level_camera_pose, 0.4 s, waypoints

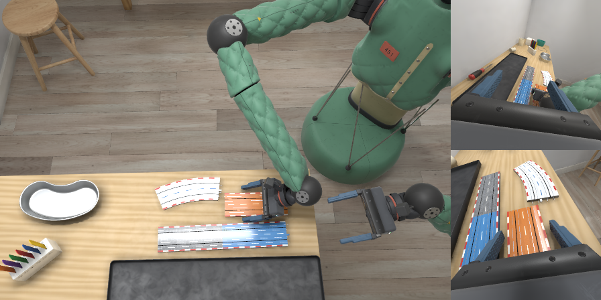R 56 1148 304, -81 59 -2, -2 0 100, 94. L 276 923 200, -96 19 -18, -19 -2 98, 94. Camera 1163, -1 92 39, 100 1 0
R514787326419559498498500600094 L569731300404519482481498598094

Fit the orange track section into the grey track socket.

R514787326419559498498500600047
